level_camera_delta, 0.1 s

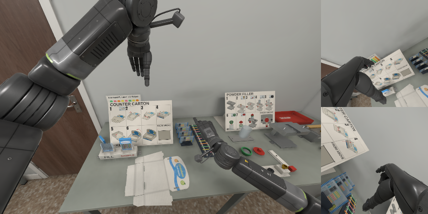R 223 440 461, 10 61 79, -38 -71 59, 72, tips 15 -12 123, 15 105 124, 6 43 75, -10 40 66, -21 39 60. L -57 130 410, 0 100 0, 18 0 -98, 96, tips 15 12 123, 21 -106 124, 4 -106 125, -13 -107 122, -28 -104 102. Base. Camera 1438, 0 54 84, 100 0 0

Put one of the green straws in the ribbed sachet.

R500500502499500501493t500505502i500489502m500500500r500500500l500500500 L497500500500500498500t500495501i500505501m500506500r500506500l500504502 B500500500
